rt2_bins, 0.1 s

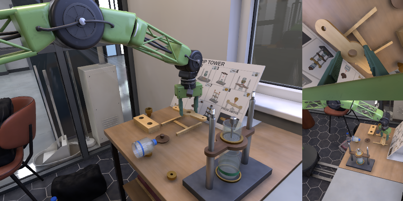R 1170 114 60, 0 0 -100, -91 42 0, 57. Base. Camera 625 -454 445, 49 79 -37, 83 -55 -8

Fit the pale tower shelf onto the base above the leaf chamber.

0 120 119 140 128 127 141 140 128 128 128
